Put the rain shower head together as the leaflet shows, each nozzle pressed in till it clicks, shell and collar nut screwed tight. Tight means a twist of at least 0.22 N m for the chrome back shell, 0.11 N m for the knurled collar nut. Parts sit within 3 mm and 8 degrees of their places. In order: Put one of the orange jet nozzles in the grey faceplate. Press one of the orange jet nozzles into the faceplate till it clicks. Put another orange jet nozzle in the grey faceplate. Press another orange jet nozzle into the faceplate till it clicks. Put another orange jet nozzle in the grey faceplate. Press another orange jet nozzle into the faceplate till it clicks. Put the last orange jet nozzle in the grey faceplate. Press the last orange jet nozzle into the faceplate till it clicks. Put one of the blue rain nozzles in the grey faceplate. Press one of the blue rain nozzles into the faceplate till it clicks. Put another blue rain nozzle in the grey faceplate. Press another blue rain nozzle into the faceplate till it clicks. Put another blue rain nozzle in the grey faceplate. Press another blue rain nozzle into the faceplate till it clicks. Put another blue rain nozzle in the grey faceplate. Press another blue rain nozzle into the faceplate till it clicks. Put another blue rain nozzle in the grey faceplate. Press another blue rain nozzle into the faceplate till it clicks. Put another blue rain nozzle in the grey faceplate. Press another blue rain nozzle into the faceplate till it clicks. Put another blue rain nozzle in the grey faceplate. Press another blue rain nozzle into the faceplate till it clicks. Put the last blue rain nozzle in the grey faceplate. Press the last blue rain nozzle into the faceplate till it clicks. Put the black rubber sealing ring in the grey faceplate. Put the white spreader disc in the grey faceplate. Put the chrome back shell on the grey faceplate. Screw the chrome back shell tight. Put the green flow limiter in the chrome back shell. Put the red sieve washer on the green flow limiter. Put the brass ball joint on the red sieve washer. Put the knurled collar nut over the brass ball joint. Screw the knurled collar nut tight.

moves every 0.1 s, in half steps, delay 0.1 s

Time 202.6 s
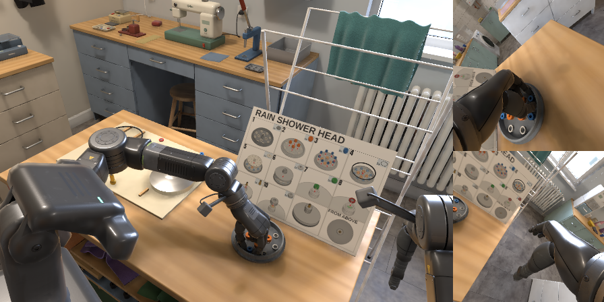C535 R586623339500600500555500584096t515488623i521606624m504606625r487607622l472604602e566623258 L525680388500600500415501553010t515471624i515435626m507456573r490459565l479461559e431629423

L495480503m500500501r500501501
L492476508m500500501r500501501
L491480510
L494490507
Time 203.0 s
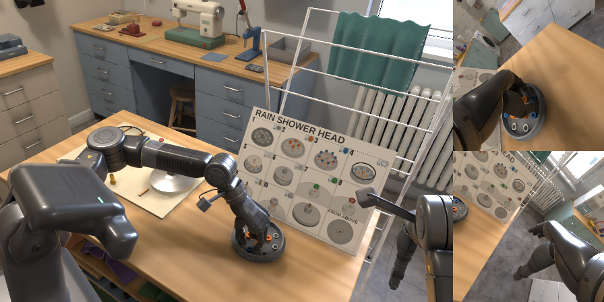C535 R586623339500600500555500584096t515488623i521606624m504606625r487607622l472604602e566623258 L525676389501600499415501553010t515471624i515435626m506456574r490460566l478461559e430628423

hold
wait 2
Lt500495500i501506500
hold
Li501507500
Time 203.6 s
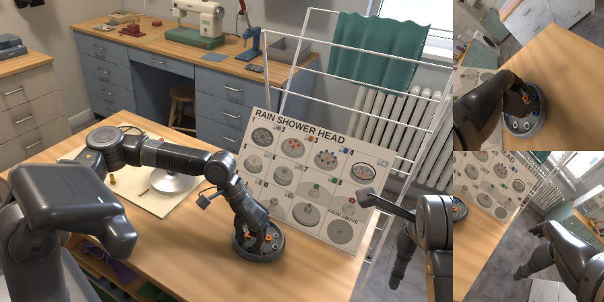C535 R586623339500600500555500584096t515488623i521606624m504606625r487607622l472604602e566623258 L525677389501600499415501553007t515469624i516438626m506456574r490460566l478461559e430628423

Lt500496500i500506500
Lt500496500i500506500
Lt500496500i501507499
Lt500496500
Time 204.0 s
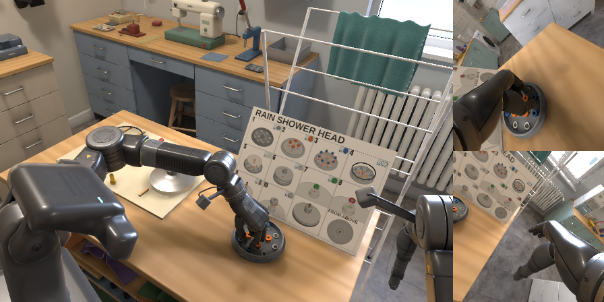C535 R586623339500600500555500584096t515488623i521606624m504606625r487607622l472604602e566623258 L525677389501600499415501553000t515464624i516445626m506456574r490460566l478461559e430628423

Lt500496500
Lt500496500
L496502499t500498500
L496508501t500495498i500505498m500500499r500500499
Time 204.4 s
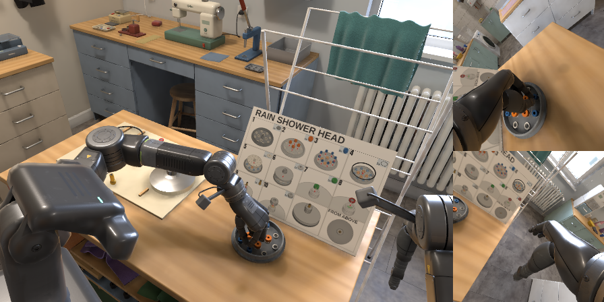C535 R586623339500600500555500584096t515488623i521606624m504606625r487607622l472604602e566623258 L525677389501600500415501553000t515460625i517448625m506456574r490460566l478461559e430628424

L496514501m500500497r500500498l501500498
L498516501i501505499r500500497
L496520501m500500497r500500497l501500497
L495522503m500500497
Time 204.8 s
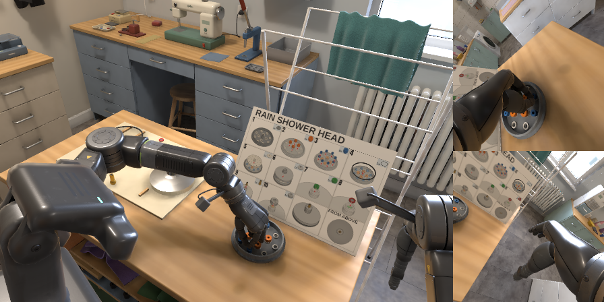C535 R586623339500600500555500584096t515488623i521606624m504606625r487607622l472604602e566623258 L525678389502600499415502553000t515461624i517451625m506456572r490460564l479461558e429629424

Lr500499498l500499498
L493520502t500493498m500500498
L493520502t500494498
Li500501500m501500500
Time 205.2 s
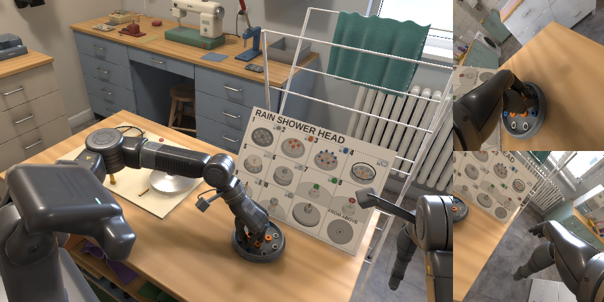C535 R586623339500600500555500584096t515488623i521606624m504606625r487607622l472604602e566623258 L525678390502600499415502553000t515462624i517451625m506456568r490459561l479460555e429630424

Lm500500501
Ll500500501
Lt500495499i500499500m500500501r500500501
Lm500500501l500501501
Lm500500501
Li500497501m500500501r500500501l501501501
Lt501495499m500500502r500500502
Ll500500501
L494510499t500499499i499493502l500500501
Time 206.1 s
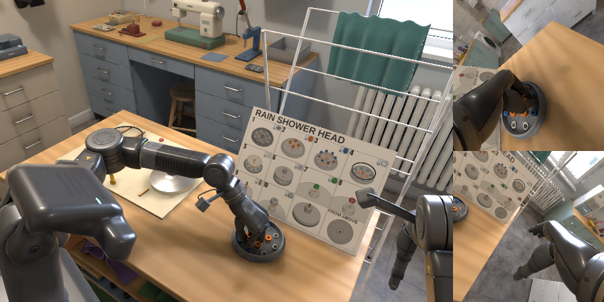C535 R586623339500600500555500584096t515488623i521606624m504606625r487607622l472604602e566623258 L525678390502600499415502553000t515463625i518452625m506456572r490460564l479461557e429630424

L495498497t500507499i498485502m500500502r500500502l500500502
L497482497501496502500t500513499i498479502m500500502
L496462499502490500500i498481500m500500502e497468497
L485450519500480500500t500507500i499488498
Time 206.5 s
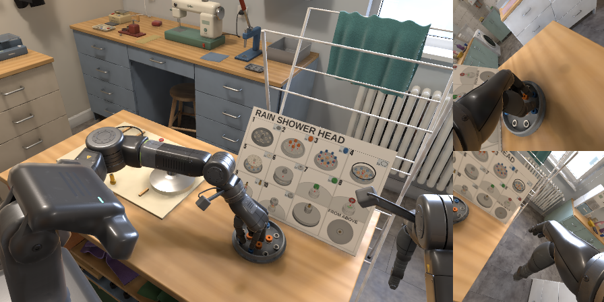C535 R586623339500600500555500584096t515488623i521606624m504606625r487607622l472604602e566623258 L524674390501600500413501549015t515474624i516434626m506456574r490460566l479461559e429627424

L472450547500468500500i499496499
L455468579500462500500
L445482602500460500500t500499500
L438494614500458500500e420498507
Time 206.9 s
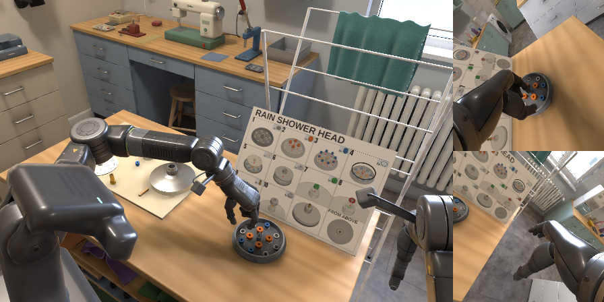C535 R586623339500600500555500584096t515488623i521606624m504606625r487607622l472604602e566623258 L517668405501600500404501527017t515475624i515431626m506456574r490460566l479461559e417623425

L438496614500460500500e427498502
L440498615500460500500e434504500
L444498616500460500500e449504497
L450500617502460500500
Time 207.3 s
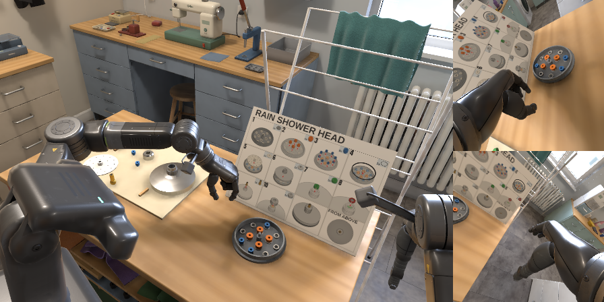C535 R586623339500600500555500584096t515488623i521606624m504606625r487607622l472604602e566623258 L503668432501600500400501494016t515474624i515431626m506456574r490460566l479461559e402624425

L453498622502460500500
L457502621501460502500
L462498625500458500500
L467498622500460500500e510500502
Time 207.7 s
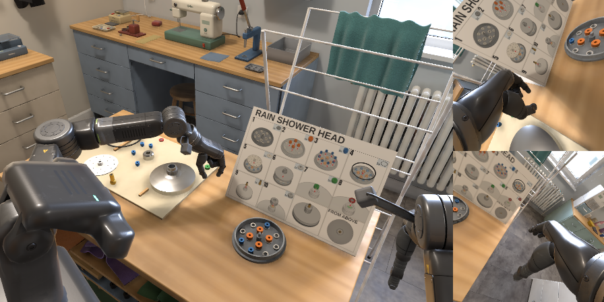C535 R586623339500600500555500584096t515488623i521606624m504606625r487607622l472604602e566623257 L496668455501600500405500469016t515474624i515431626m506456574r490460566l479461559e398625425

L469498624502460500500e522496503
L472498619502460500500e532496504
L473498615502460500500e537496501
L478506596502460500500
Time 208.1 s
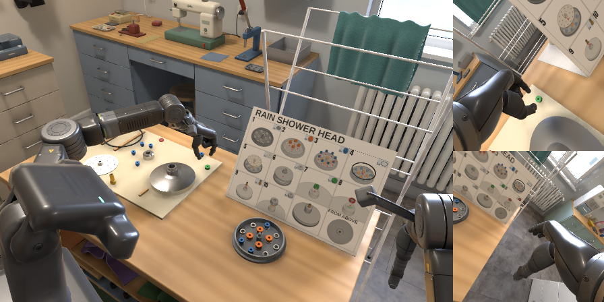C535 R586623339500600500555500584096t515488623i521606624m504606625r487607622l472604602e566623258 L489668483500600499420500440016t515474624i515431626m506456574r490460566l479461559e403624426

L482514580502460500500
L491524551502472500500
L498528526504484501500
L500518508502492500500
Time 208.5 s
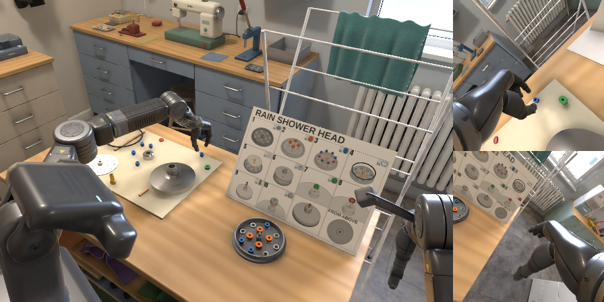C535 R586623339500600500555500584096t515488623i521606624m504606625r487607622l472604602e566623258 L487673493500600500432500427016t515474624i515431626m506456574r490460566l479461559e409626426

hold
hold
hold
hold
hold
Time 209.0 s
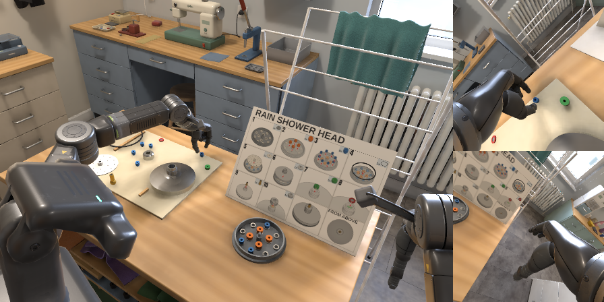C535 R586623339500600500555500584096t515488623i521606624m504606625r487607622l472604602e566623258 L487674493500600500433500426016t515474624i515431626m506456574r490460566l479461559e410626426

L501498496
hold
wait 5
L499514496
L499528496
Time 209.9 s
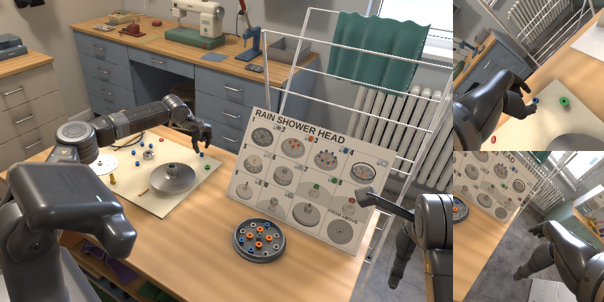C535 R586623339500600500555500584096t515488623i521606624m504606625r487607622l472604602e566623258 L488674493500600500433500426016t515474624i515431626m506456574r490460566l479461559e410627426

L497530497
L496520499
hold
hold
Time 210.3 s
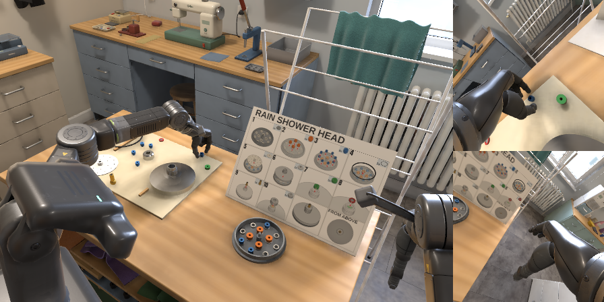C535 R586623339500600500555500584096t515488623i521606624m504606625r487607622l472604602e566623258 L487680493500600500433500426016t515474624i515431626m506456574r490460566l479461559e409629426

hold
Lt500496500i500506500
L500498498
Lt500496500i500506499
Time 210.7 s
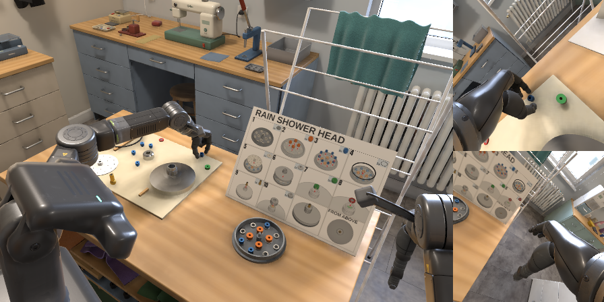C535 R586623339500600500555500584096t515488623i521606624m504606625r487607622l472604602e566623258 L487680493500600500433500426011t515472624i515435626m506456574r490460566l479461559e409629426

Lt500496500i501506499
Li501505500
Lt500497500
Lt500496500i500504500
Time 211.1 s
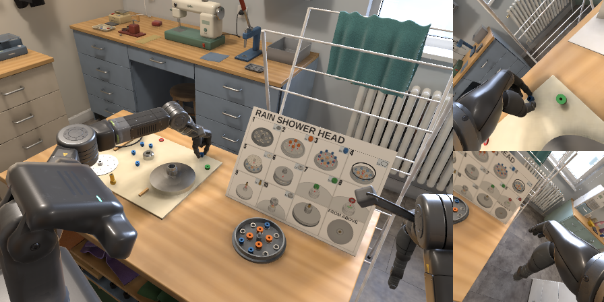C535 R586623339500600500555500584096t515488623i521606624m504606625r487607622l472604602e566623258 L487680493500600500433500426005t515468624i516440626m506456574r490460566l479461559e409629426

Lt500499500i500502500
Lt500497499i500504498m500500498r500500499l500500499
Lm500500497r500500498l500500498
L499486498t501495499i501505499m500500497r500500497
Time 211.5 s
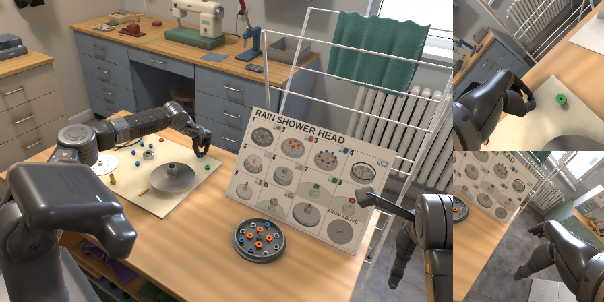C535 R586623339500600500555500584096t515488623i521606624m504606625r487607622l472604602e566623258 L487680493500600500433500426004t515468624i516442625m506456573r490459565l479461558e409629426

L499466498500504500500i501505499m500500497l500499498
L502448484500508500500r499500498e497476497
L506440460500514500500
L510450426500518500500
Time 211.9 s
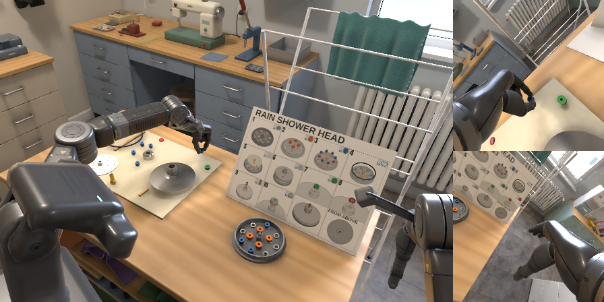C535 R586623339500600500555500584096t515488623i521606624m504606625r487607622l472604602e566623258 L488672489500600500429500430004t515468625i516442626m506456570r490460562l478460556e407625426

L517466393500520500500
L520484371500520500500
L526494364500520500500e465486493
L533498368500520500500
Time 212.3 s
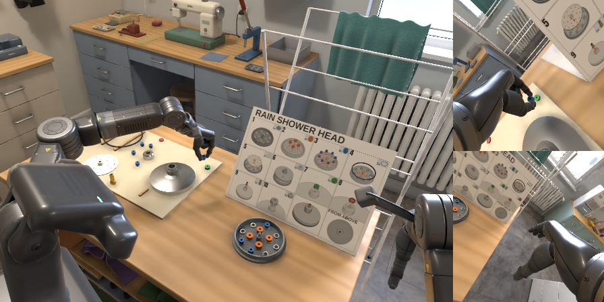C535 R586623339500600500555500584096t515488623i521606624m504606625r487607622l472604602e566623258 L493667462500600501419501442004t515468625i516442626m506456570r490460562l478460556e398622425

L545498371498520500500
L556500376498520501500
L570500379498520500500e551484503
L578498388500520500500e566478500
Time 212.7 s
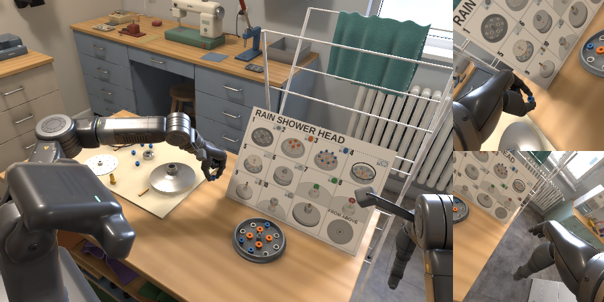C535 R586623339500600500555500584096t515488623i521606624m504606625r487607622l472604602e566623258 L505668437500600501411500454004t515468625i516442626m506456570r490460562l478460556e403620425

L587496394500520500500
L591498401498520500500
L586504412498518500500
L572514427500520500500e577498489
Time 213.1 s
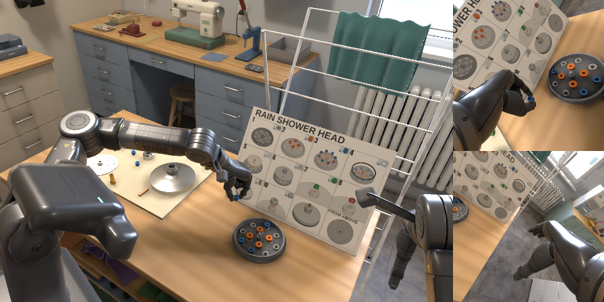C535 R586623339500600500555500584096t515488623i521606624m504606625r487607622l472604602e566623258 L522668419500600500406500465004t515468625i516442626m506456570r490460562l478460556e420617424

L551528447500520498500
L529534468500516498500
L510534486498510500500
L500522498
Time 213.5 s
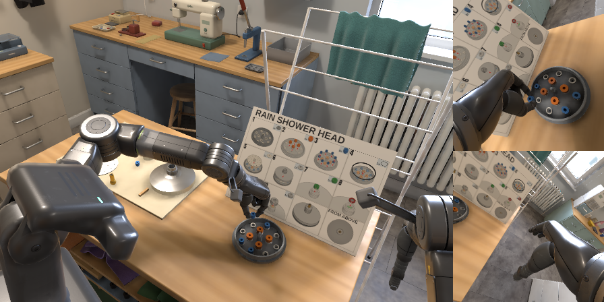C535 R586623339500600500555500584096t515488623i521606624m504606625r487607622l472604602e566623258 L530674411500600500403500476004t515468625i516442626m506456570r490460562l478460556e429620422

L497510503500502498500
L498500501
hold
hold
hold
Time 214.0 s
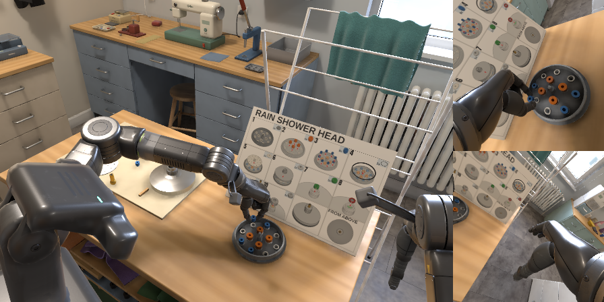C535 R586623339500600500555500584096t515488623i521606624m504606625r487607622l472604602e566623258 L530676411500600500403501477004t515468625i516442626m506456570r490460562l478460556e428621423

hold
L496498501
hold
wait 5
L500506498
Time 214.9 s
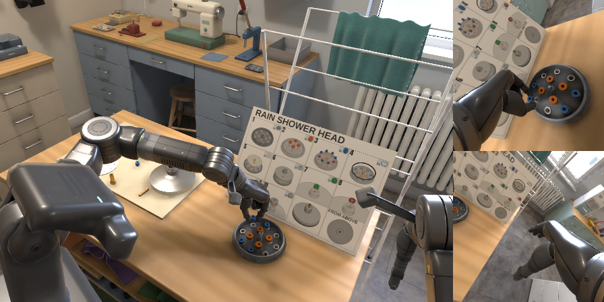C535 R586623339500600500555500584096t515488623i521606624m504606625r487607622l472604602e566623258 L529676412500600500403501477004t515468625i516442626m506456570r490460562l478460556e428621423

L501516494498500501500
L501518496
L500512500
L498508500
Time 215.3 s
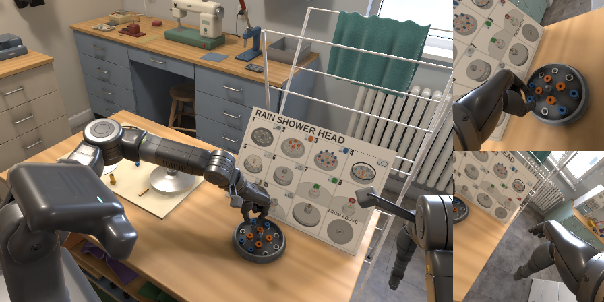C535 R586623339500600500555500584096t515488623i521606624m504606625r487607622l472604602e566623258 L530679411500600499403499477004t515468625i516442626m506456570r490460562l478460556e429622423

L496508499
hold
hold
hold
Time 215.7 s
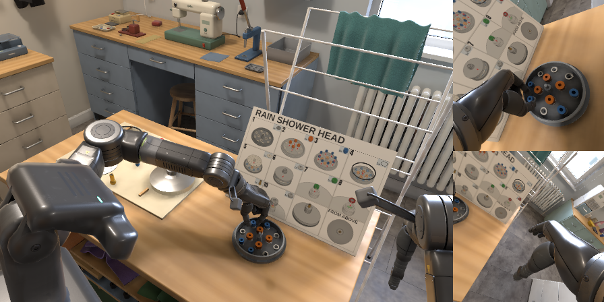C535 R586623339500600500555500584096t515488623i521606624m504606625r487607622l472604602e566623258 L530681411500600499403500477004t515468625i516442626m506456570r490460562l478460556e429623423

Lt500496499i500503499
Lt500499500i500501500
Lt500501500i500499500
Lt500502500i500499500
Lt500502500i500498500
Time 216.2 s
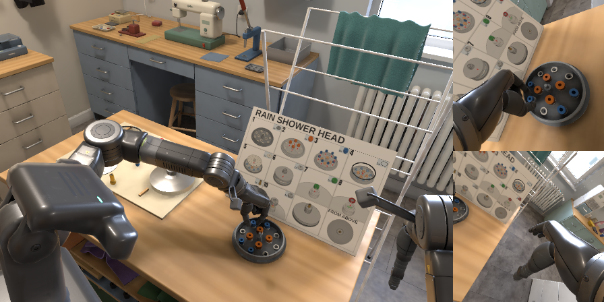C535 R586623339500600500555500584096t515488623i521606624m504606625r487607622l472604602e566623258 L530681411500600499403500477006t515469625i516441626m506456570r490460562l478460556e429623423

Lt500503500i500497500
Lt500504500i499496500
Lt500501500i499496500m500500502r500500502l500500501
Ll500500502
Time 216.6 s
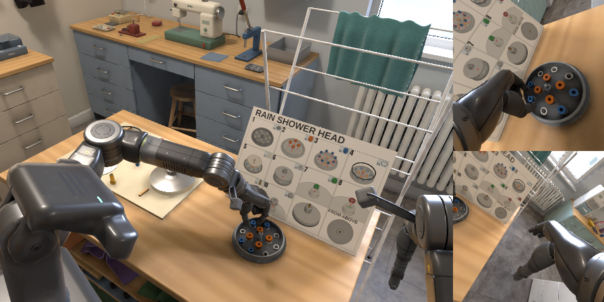C535 R586623339500600500555500584096t515488623i521606624m504606625r487607622l472604602e566623258 L530681411500600499403500477011t515473625i515437626m506456570r490460562l478460557e429623423

Lm500501503
Lm500500502r500500502
L498492500m500500502
L498484500r500500502l501501501
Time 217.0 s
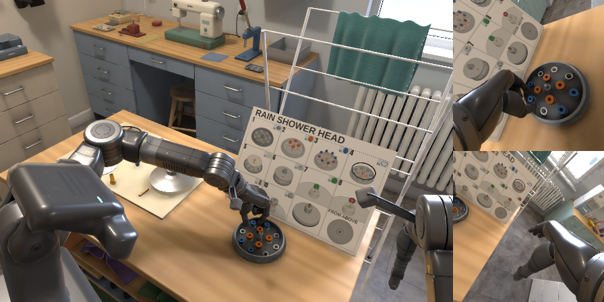C535 R586623339500600500555500584096t515488623i521606624m504606625r487607622l472604602e566623258 L530680411500600499403499477011t515472625i515436626m507456573r490460565l478460558e429623423

L491478502
L483478504
L485484502
hold
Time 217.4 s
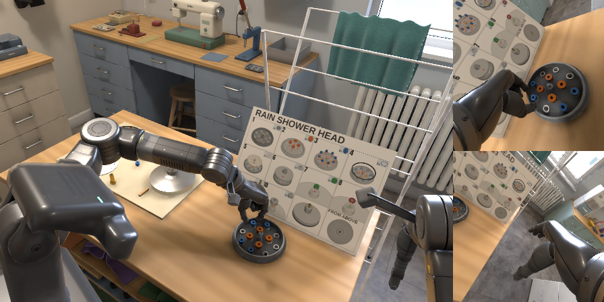C535 R586623339500600500555500584096t515488623i521606624m504606625r487607622l472604602e566623258 L528677412500600499403500477011t515472625i515435626m507456574r490460566l479461559e427622423

hold
hold
L498498500
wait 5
Lt500494500i501507500
hold
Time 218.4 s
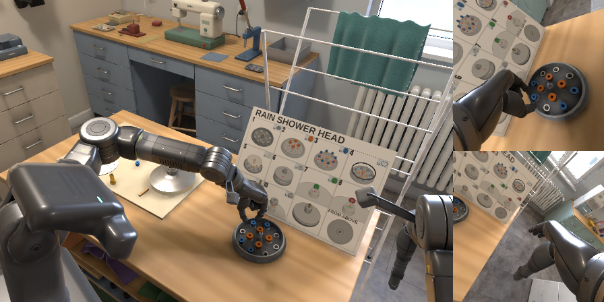C535 R586623339500600500555500584096t515488623i521606624m504606625r487607622l472604602e566623258 L528677412500600499403500477009t515471625i515437626m507456574r490460566l479461559e427622423

Lt500494500i501507500
Lt500494500i501507500
Lt500494500i501507500
Lt500494500
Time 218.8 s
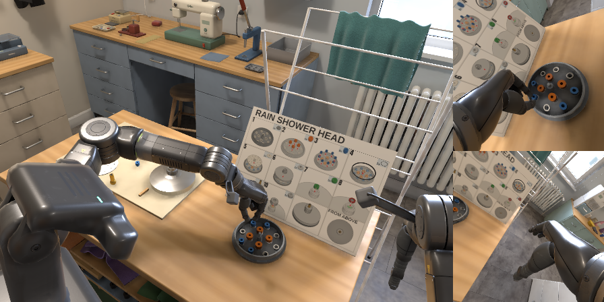C535 R586623339500600500555500584096t515488623i521606624m504606625r487607622l472604602e566623258 L528677412500600499403500477000t515463625i517446626m507456574r490460566l479461559e427622423

L498500500t500494499i500504499e502494499
L498502500t500495498i500506498r500500499
L496508499t501491496i502511496m500500497r500500497l500500498
L496512499t501496498i501506498l501500497
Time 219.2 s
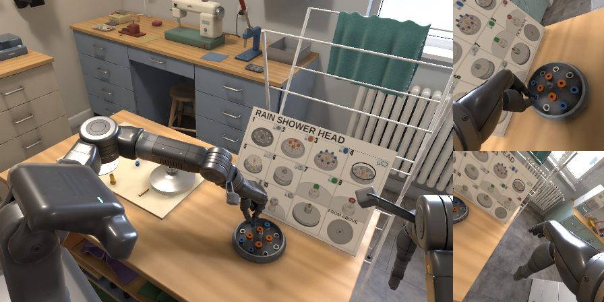C535 R586623339500600500555500584096t515488623i521606624m504606625r487607622l472604602e566623258 L528678412500600499403500477000t515460624i517449625m507456573r490460565l479461559e427621423

L496516501m500500497r500500497
L493522502m500500497r500499497l501499498
L493526504l500499498
Lm500500498
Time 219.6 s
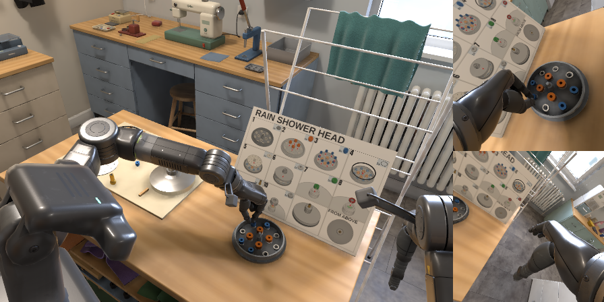C535 R586623338500600500555500584096t515488623i521606624m504606625r487607622l472604602e566623258 L528678412502600499403501477000t515461624i517451625m507456569r490459561l479460555e427622423

Li501502499
Lt501495498
Lt500495498
L492518500t500497499i500499500
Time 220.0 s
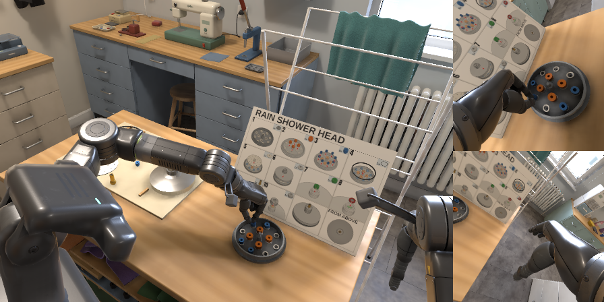C535 R586623339500600500555500584096t515488623i521606624m504606625r487607622l472604602e566623258 L528678412502600499403502477000t515462624i518451625m507456568r490459561l479460555e427622423

L492506498t500504500i499492502m500500503r500500502l500500502
L495490497501498504500t500511500i498483502m500500505r500501503
L497470497501496502500t500513500i498482501m500500506r500502503
L491446504500492500500i498484500r500501503l500500502
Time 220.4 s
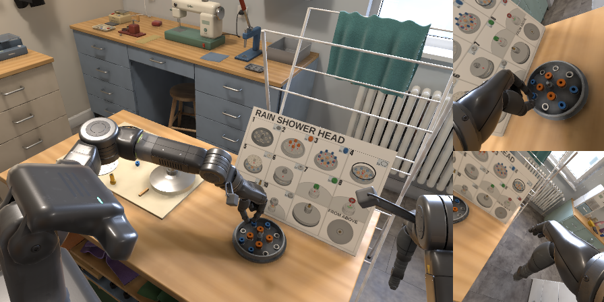C535 R586623339500600500555500584096t515488623i521606624m504606625r487607622l472604602e566623258 L528676412500600500403500476009t515470624i516437626m507456573r490460564l478460557e427621423

L478428515500484500500i499494499e483464496
L457430539500478500500e463466499
L430448565500478500500r500499501e437480505
L410472587500478500500l501501501e416500508
